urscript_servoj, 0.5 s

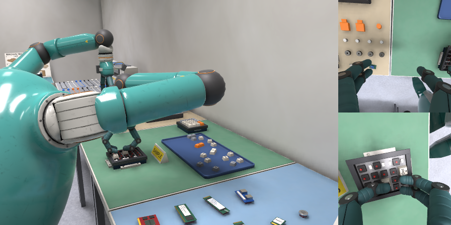R joints 117 55 -75 130 101 -81 -48, 331 -47 32, -12 8 -99, -85 51 14, 16, tips 0 -16 124, 12 17 131, -12 17 130. L joints 129 75 -73 109 -69 98 -49, 473 186 171, 1 0 -100, -41 -91 0, 97, tips 0 58 145, 12 -57 146, -12 -57 147. Torso joints 344. Base. Camera -238 -799 417, 71 65 -26, 67 -74 -3
servoj([2.0422, 0.9566, -1.3091, 2.2755, 1.7633, -1.4146, -0.8329]) # right
rq_move(222) # right
set_thumb([0.000, -0.016, 0.124]) # right
set_index([0.012, 0.017, 0.131]) # right
set_middle([-0.012, 0.017, 0.130]) # right
servoj([2.2564, 1.3055, -1.2765, 1.8947, -1.2042, 1.7186, -0.8604]) # left
rq_move(58) # left
set_thumb([0.000, 0.058, 0.145]) # left
set_index([0.012, -0.057, 0.146]) # left
set_middle([-0.012, -0.057, 0.147]) # left
set_torso([0.344])
set_base([0.000, 0.000, 0.0000])

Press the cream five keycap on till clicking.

servoj([2.0695, 1.0125, -1.2928, 2.2820, 1.8250, -1.4196, -0.8037]) # right
rq_move(190) # right
set_thumb([0.000, -0.029, 0.135]) # right
set_index([0.012, 0.021, 0.130]) # right
set_middle([-0.012, 0.021, 0.130]) # right
servoj([2.2619, 1.3036, -1.2747, 1.8928, -1.2020, 1.7229, -0.8582]) # left
rq_move(57) # left
set_thumb([0.000, 0.058, 0.146]) # left
set_torso([0.343])
